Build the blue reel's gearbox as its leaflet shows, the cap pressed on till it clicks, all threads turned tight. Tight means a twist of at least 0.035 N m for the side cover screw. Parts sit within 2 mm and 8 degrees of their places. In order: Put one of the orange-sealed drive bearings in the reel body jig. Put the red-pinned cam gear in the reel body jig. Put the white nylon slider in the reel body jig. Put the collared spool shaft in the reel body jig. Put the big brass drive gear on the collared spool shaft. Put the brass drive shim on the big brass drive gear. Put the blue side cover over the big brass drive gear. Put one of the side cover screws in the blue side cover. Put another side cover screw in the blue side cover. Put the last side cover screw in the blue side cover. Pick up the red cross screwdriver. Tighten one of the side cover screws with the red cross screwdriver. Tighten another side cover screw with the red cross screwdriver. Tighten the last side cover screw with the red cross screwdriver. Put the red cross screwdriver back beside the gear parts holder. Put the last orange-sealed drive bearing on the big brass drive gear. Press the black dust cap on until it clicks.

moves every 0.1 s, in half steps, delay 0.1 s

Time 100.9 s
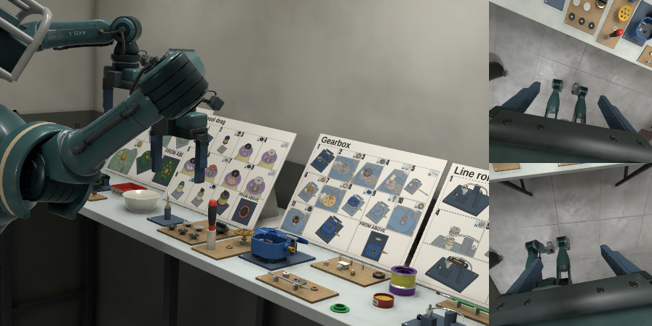C512 R470589623500600501575500434110e473536547 L431577704500600500576500435110e357535710

hold
B503500499
B512499496
B524498493
B536497489
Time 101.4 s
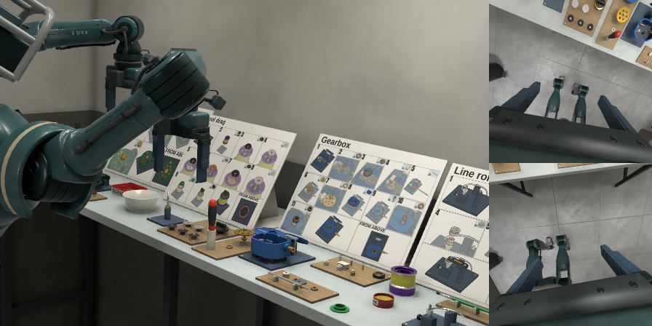C512 R472589624501600501575500434110e474536548 L434577706500600501575500434110e359535711

B546497486
B555496484
B560495482
B563495481
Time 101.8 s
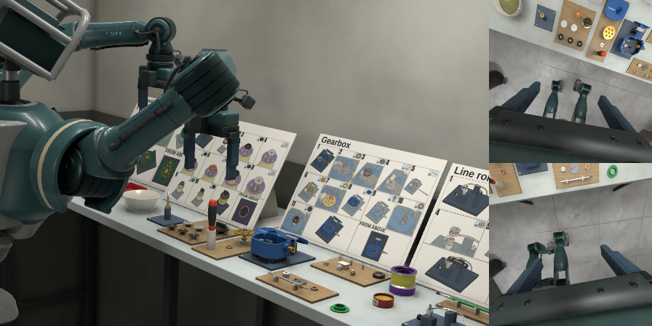C512 R488589634501600501572500431110e486536557 L454577718500600500572500431110e377535725

B564495480
B563495481
B560495482
B554495484
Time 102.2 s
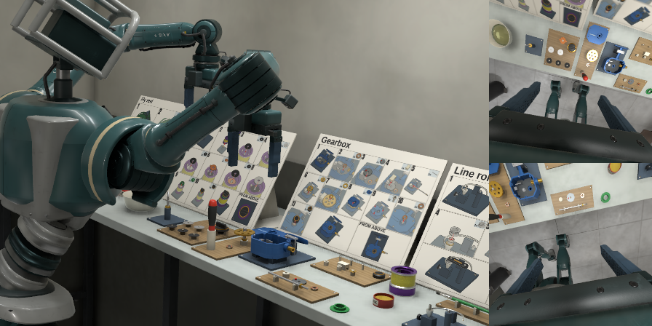C512 R510589646500600501568500427110e503536569 L480577732500600500568500427110e404535743

B546496486
B536497489
B525498492
B513499496
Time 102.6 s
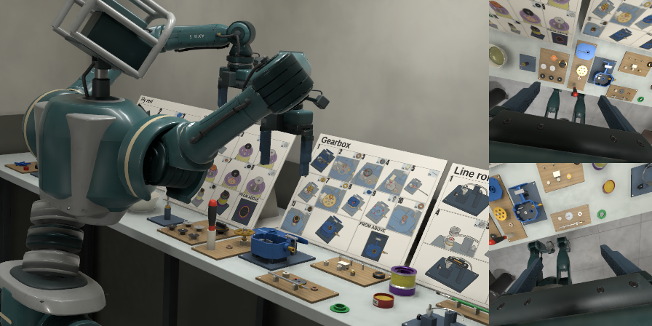C512 R526589654500600501565500424110e516536578 L499578740500600500565500424110e425535756

hold
hold
hold
hold
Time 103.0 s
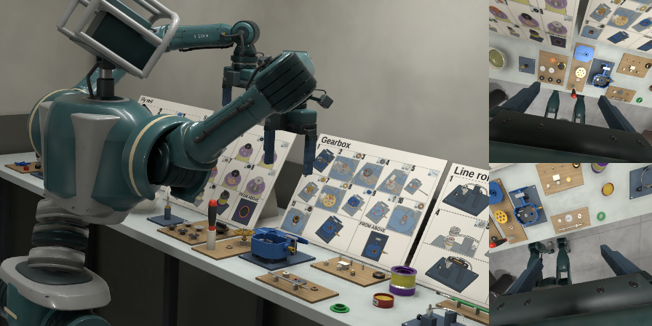C512 R526589654501600501565500424110e518536579 L500577741500600500565500424110e428535758

hold
hold
hold
E501508
E503528
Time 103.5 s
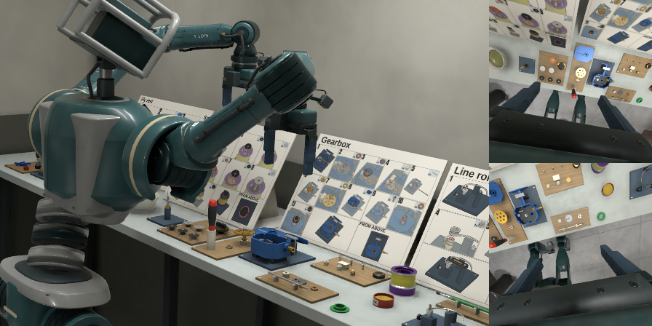C512 R527589654501600501565500424110e518536579 L501577741500600500565500424110e428535758

E505550
E506558
E504544
hold
